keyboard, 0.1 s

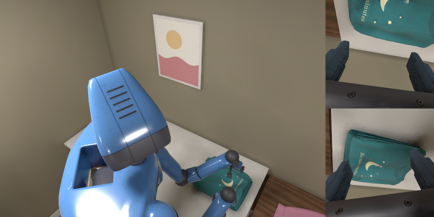R 245 1233 636, 5 94 35, -99 0 15, 94. L 359 1232 853, 24 92 32, -80 0 60, 94. Base. Camera 2286, -5 64 77, 100 8 0

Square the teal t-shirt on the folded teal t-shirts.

esc
